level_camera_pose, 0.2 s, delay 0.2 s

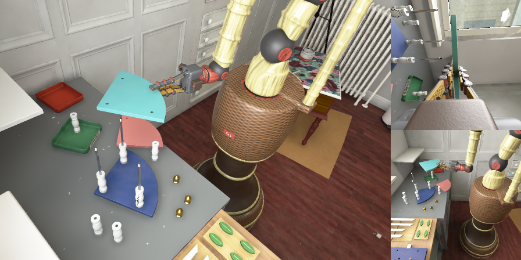R -58 550 725, -80 1 -59, -1 -100 0, 12. Base. Camera 1628, 10 70 71, 99 -14 0
R486637431420501441499400500012 B500500500

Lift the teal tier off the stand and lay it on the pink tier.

R485648450425500434500400500000
